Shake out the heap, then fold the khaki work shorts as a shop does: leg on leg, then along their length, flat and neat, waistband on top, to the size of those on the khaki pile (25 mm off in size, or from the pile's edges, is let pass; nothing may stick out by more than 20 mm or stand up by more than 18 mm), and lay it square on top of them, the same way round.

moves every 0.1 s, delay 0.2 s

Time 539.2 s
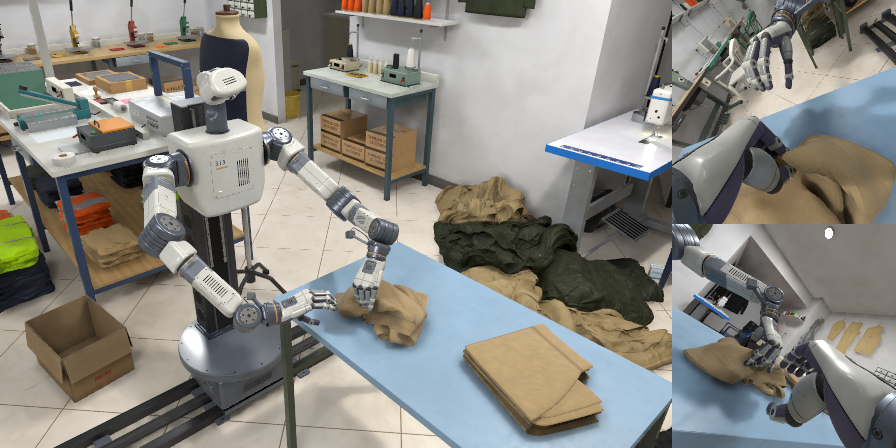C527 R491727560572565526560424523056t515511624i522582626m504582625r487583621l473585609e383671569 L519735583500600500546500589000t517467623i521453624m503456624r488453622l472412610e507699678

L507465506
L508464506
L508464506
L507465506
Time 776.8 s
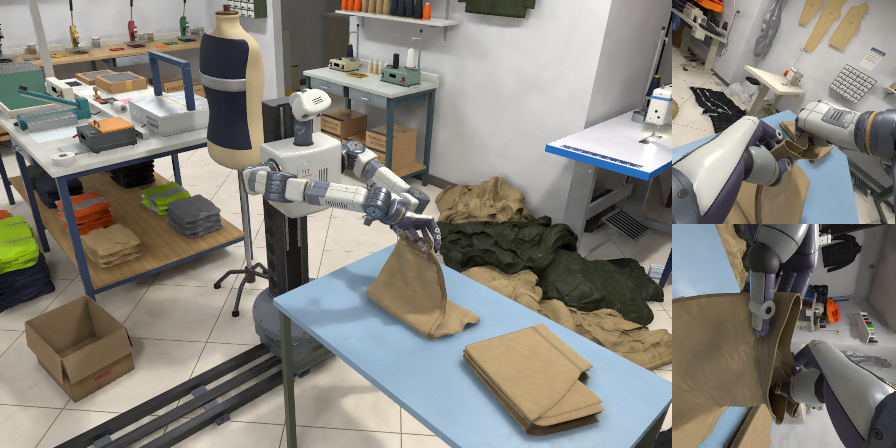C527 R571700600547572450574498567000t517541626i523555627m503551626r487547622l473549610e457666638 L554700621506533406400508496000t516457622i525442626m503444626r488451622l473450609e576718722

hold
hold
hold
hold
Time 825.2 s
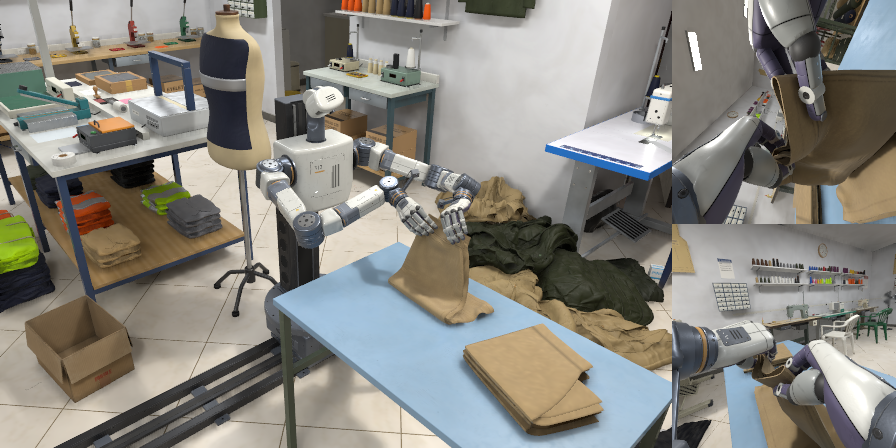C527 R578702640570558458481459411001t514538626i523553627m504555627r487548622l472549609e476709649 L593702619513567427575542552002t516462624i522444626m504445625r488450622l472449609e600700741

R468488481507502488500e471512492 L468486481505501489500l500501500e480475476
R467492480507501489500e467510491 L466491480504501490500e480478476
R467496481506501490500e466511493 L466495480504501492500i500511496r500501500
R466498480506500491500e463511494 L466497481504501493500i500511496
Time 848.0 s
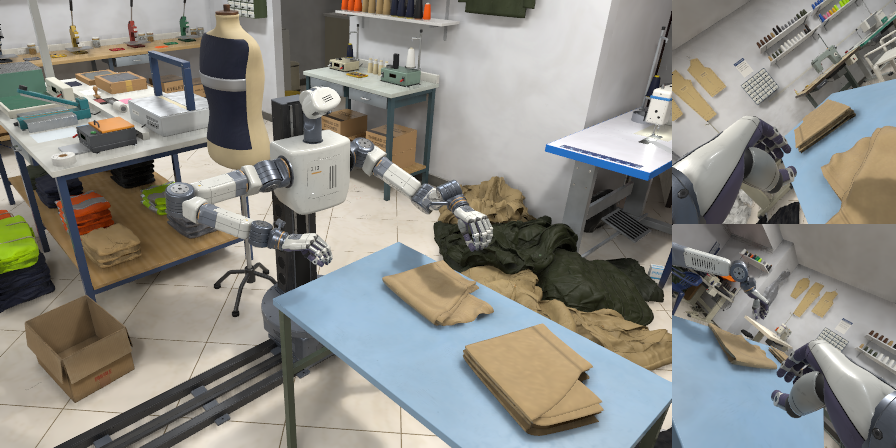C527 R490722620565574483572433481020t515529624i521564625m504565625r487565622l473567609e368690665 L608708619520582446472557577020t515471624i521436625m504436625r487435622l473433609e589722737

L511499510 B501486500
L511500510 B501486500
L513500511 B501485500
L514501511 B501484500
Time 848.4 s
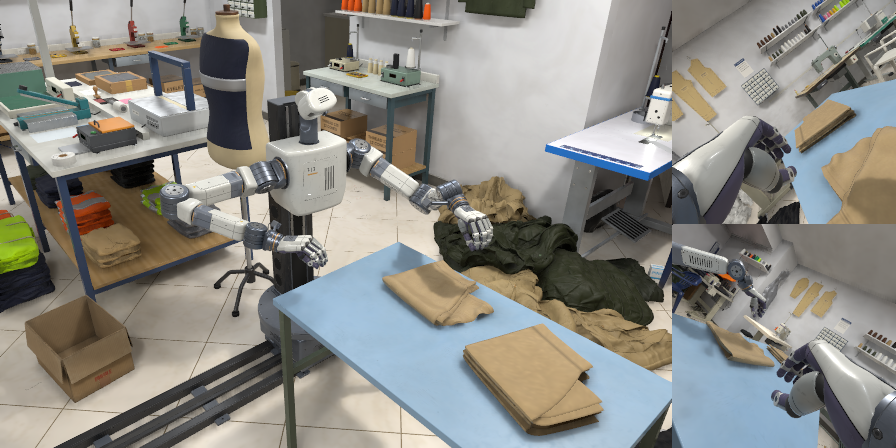C527 R486722617565574483572433481020t515529624i521564625m504565625r487565622l473567609e364690662 L608708619520582446472557577020t515471624i521436625m504436625r487435622l473433609e587722736

L514501511 B502483500
L513500511 B502483500
L514500511 B501483500
L515499513 B501483500
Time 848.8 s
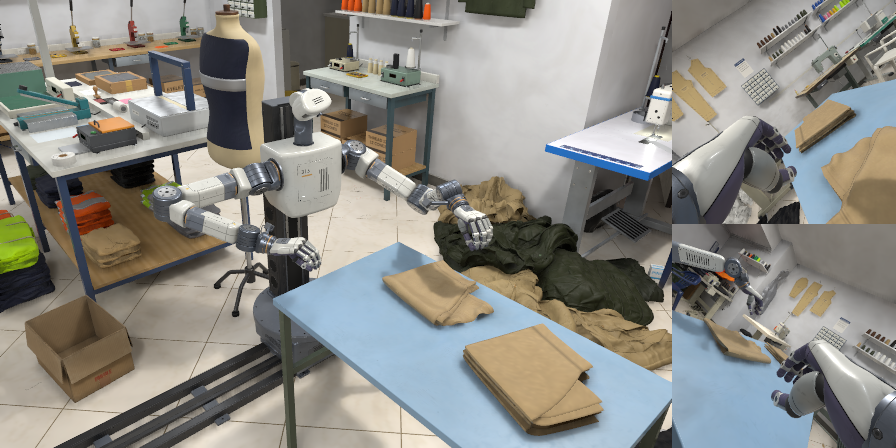C527 R482722613565574483572433481020t515529624i521564625m504565625r487565622l473567609e359690657 L608708619520582446472557577020t515471624i521436625m504436625r487435622l473433609e584722736

L515499513 B502483500
L516501512 B502482500
L515501511 B501483500
L514499513 B501483500
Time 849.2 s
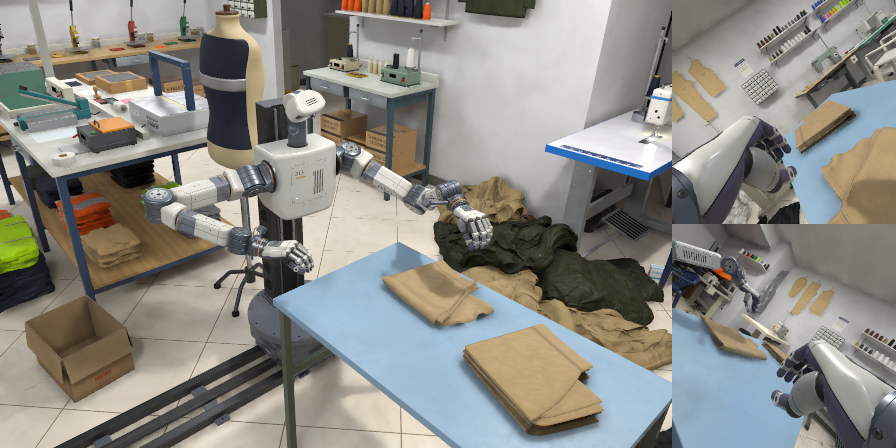C527 R475721608565574483572433481020t515529624i521564625m504565625r487565622l473567609e353690653 L608708619520582446472557577020t515471624i521436625m504436625r487435622l473433609e581722735

L514499513 B502483500
L514500512 B502483500
L514501511 B501484500
L513500512 B501484500
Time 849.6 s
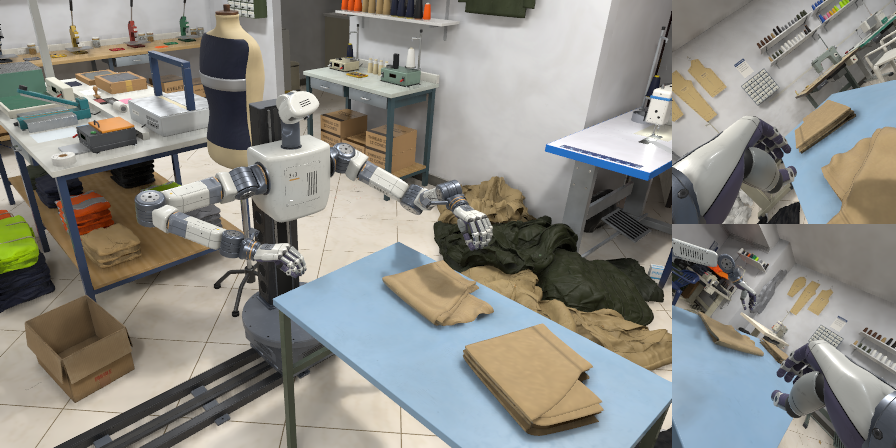C527 R470721604565574483572433481020t515529624i521564625m504565625r487565622l473567609e348690648 L608708619520582446472558577020t515471624i521436625m504436625r487435622l473433609e578722735

R500500501500499500500 L513500512 B501485500
L513501510 B501485500
L512500509 B501486500
L511500509 B502487500
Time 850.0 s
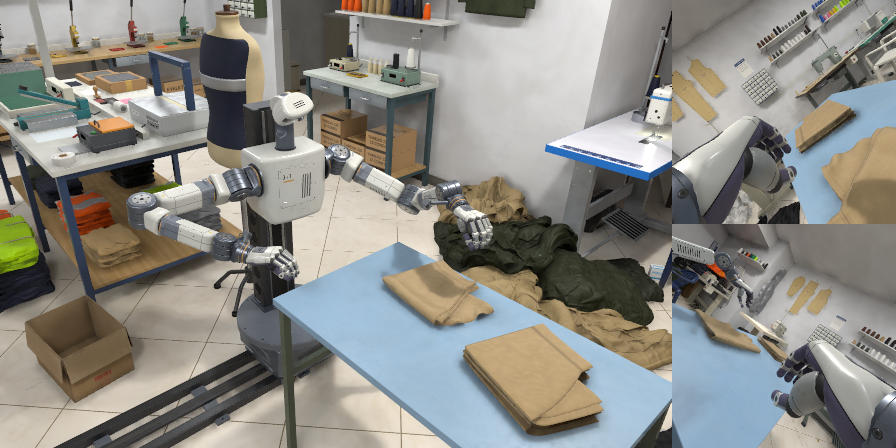C527 R465722599565574483572433481020t515529624i521564625m504565625r487565622l473567609e343690644 L608708619520582446472557577020t515471624i521436625m504436625r487435622l473433609e574721734

L510500508 B501489500
L509501507 B500490500
L508499507 B501491500
L507499506 B501492500
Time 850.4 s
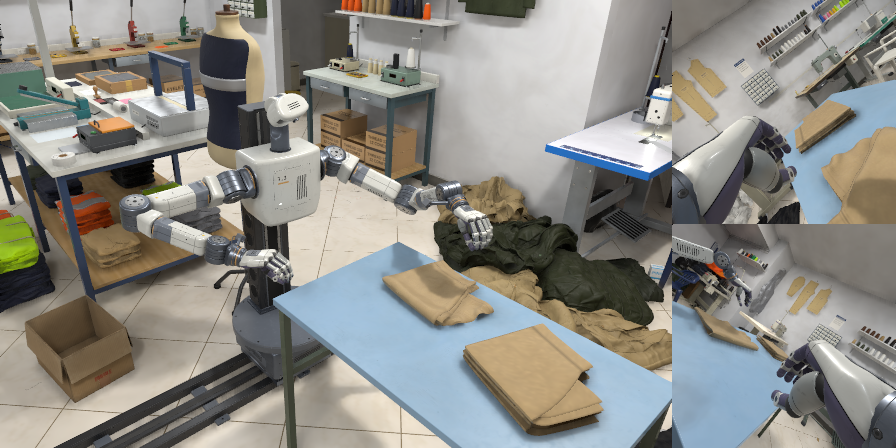C527 R461722596565574483572433482020t515529624i521564625m504565625r487565622l473567609e339689640 L608708619520582446472557577020t515471624i521436625m504436625r487435622l473433609e571721733

L506501504 B501493500
L505500505 B501494500
L504500503 B500496500
L502500502 B500497500
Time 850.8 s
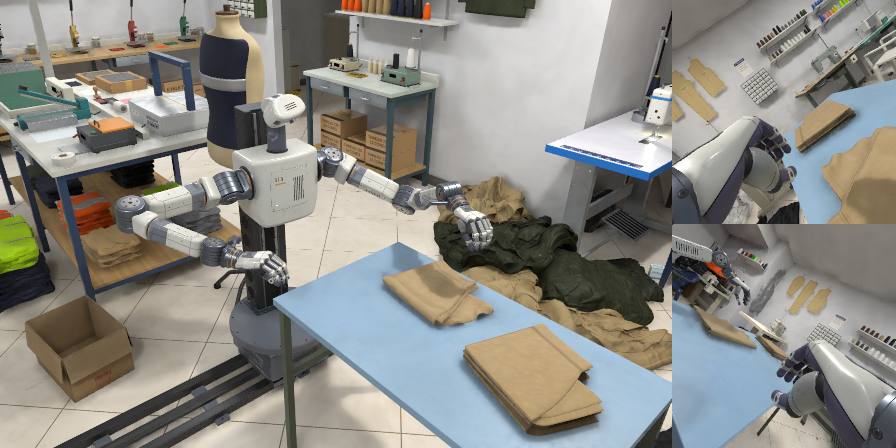C527 R458722593565574483572433482020t515529624i521564625m504565625r487565622l473567609e336689638 L608708619520582446472557577020t515471624i521436625m504436625r487435622l473433609e569721733

hold
L502500501
L503500503500499501500 B500500498
L505500507 B500500496
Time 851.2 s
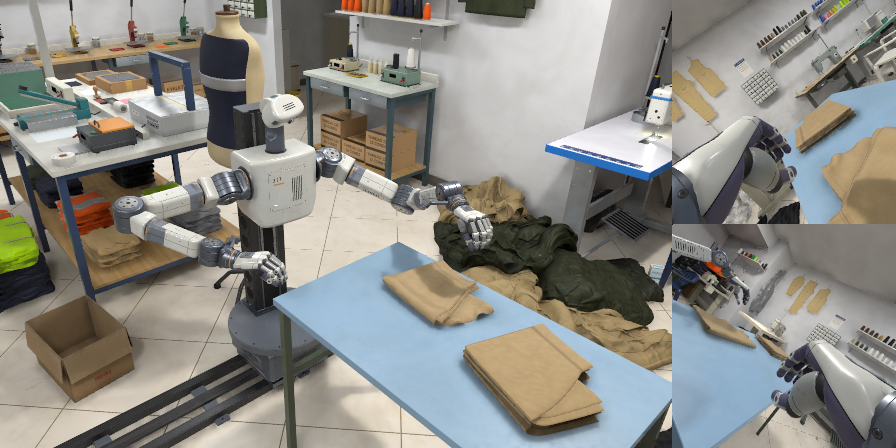C527 R457722592565574483572433482020t515529624i521564625m504565625r487565622l473567609e335689637 L608708619520582446472557577020t515471624i521436625m504436625r487435622l473433609e569720733

L506500510500498500500 B500500493
L508500513500498500500 B500500490
L511500516500497500500 B500500487
L513500519500497500500 B500500485
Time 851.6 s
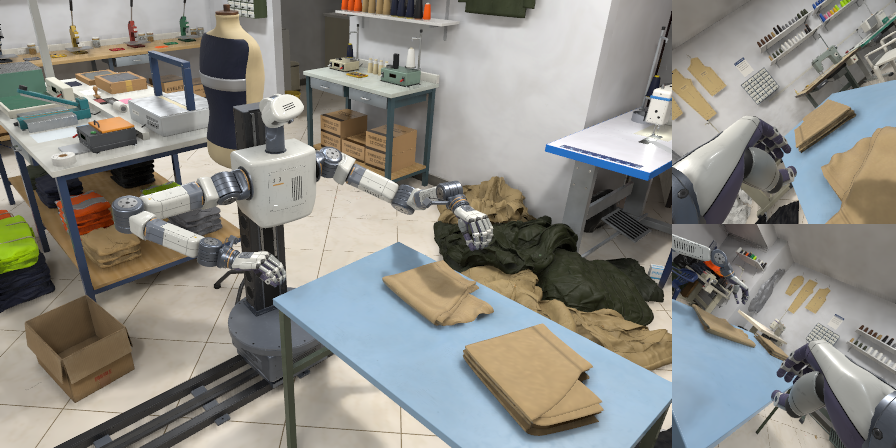C527 R455722592565574483572433481020t515529624i521564625m504565625r487565622l473567609e334689638 L609708619520582446471557577020t515471624i521436625m504436625r487435622l473433609e569721733

L515500522500496500500e506498520 B500500483
L516500524500496500500 B500500482
L518500527500496500500 B500500480
L518501528500496500500 B500500479
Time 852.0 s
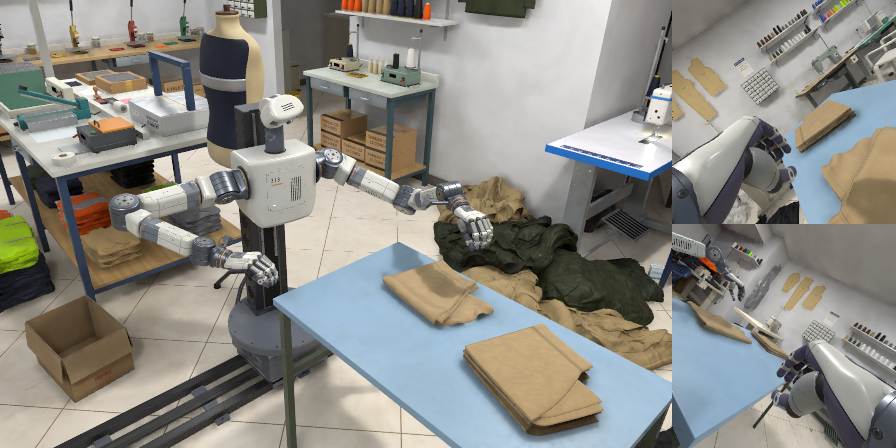C527 R449722592564574480571433478020t515529624i521564625m504565625r487565622l473567609e330689643 L608708619520582446472557577020t515471624i521436625m504436625r487435622l473433609e570721733

L520500530500495500500 B500500477
L520500531500494500500 B500500476
L521500532500494500500 B500500476
L521500532501495500500 B500500476
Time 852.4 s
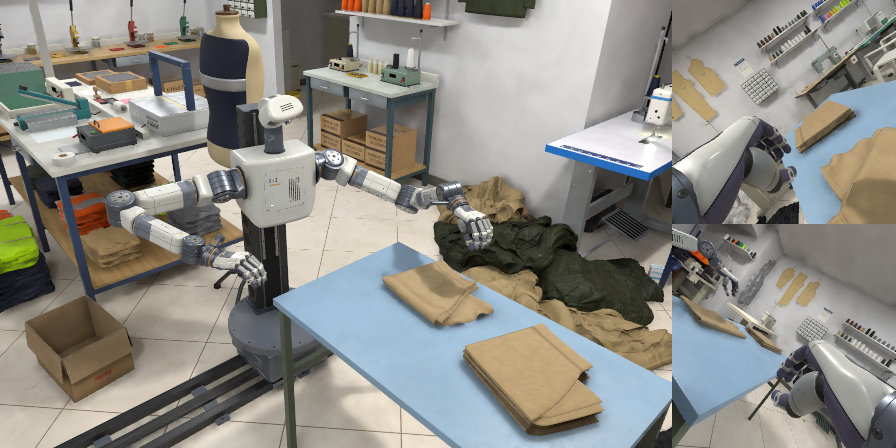C527 R440722591563574476569433474020t515529624i521564625m504565625r487565622l473567609e324690649 L608708619520582446472557577020t515471624i521436625m504436625r487435622l473433609e572721734

L522500532500495500500 B500500476
L521500532500495500500 B500500476
L520501531500495500500 B500500477
L520500530500495500500 B500500477
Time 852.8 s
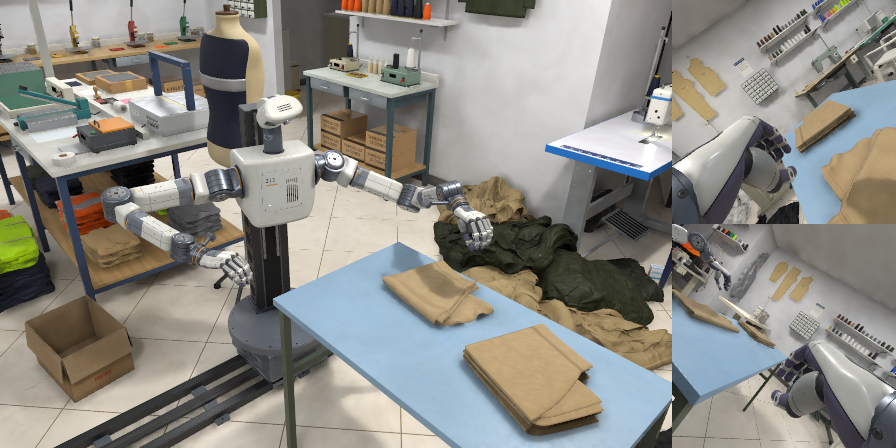C527 R430722591561574472567433469020t515529624i521564625m504565625r487565622l473567609e318690657 L608708619520582446472557577020t515471624i521436625m504436625r487435622l473433609e574720734

L519500528500495500500 B500500478
L517500526500496500500 B500500480
L516499524500496500500 B500500482
L515500522500496500500 B500500484
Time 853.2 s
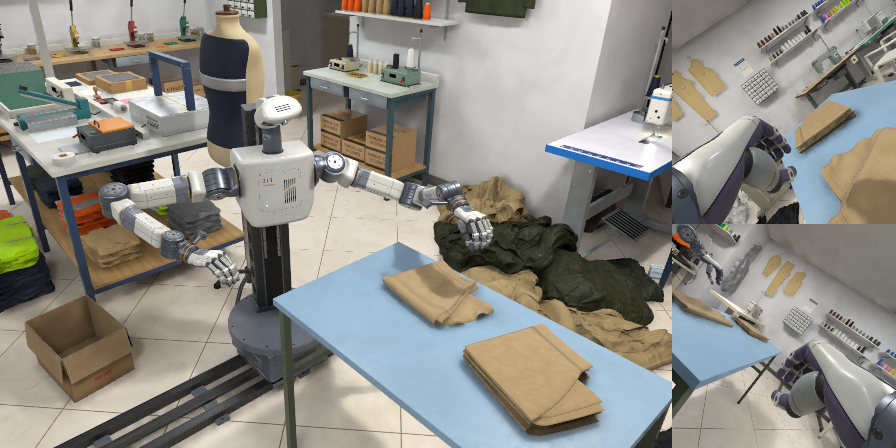C527 R420722592559574468565433464020t515529624i521564625m504565625r487565622l473567609e313690666 L608708619520582446472558577020t515471624i521436625m504436625r487435622l473433609e575718736

L513500519501497500500 B500500486
L510500516501498500500 B500500488
L508500512500498500500 B500500490
L506501509 B500500493
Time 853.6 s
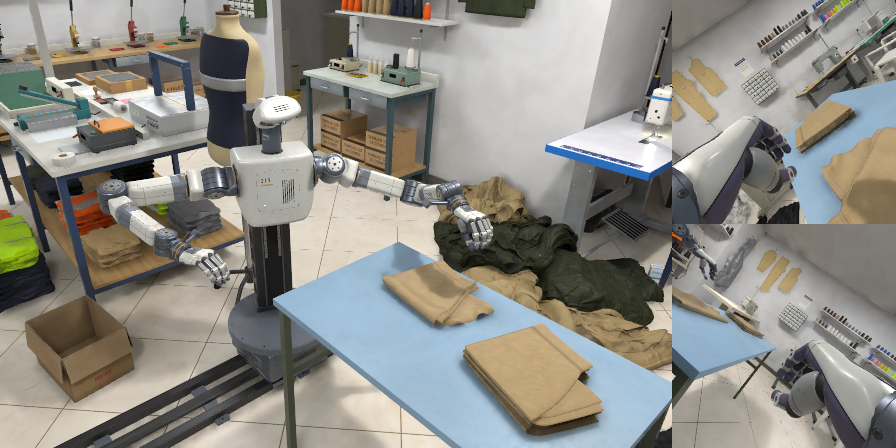C527 R414722593557574465563433461020t515529624i521564625m504565625r487565622l473567609e310690672 L608708619520582446472558577020t515471624i521436625m504436625r487435622l473433609e577716737

L504500506500499500500
B500500499
hold
hold
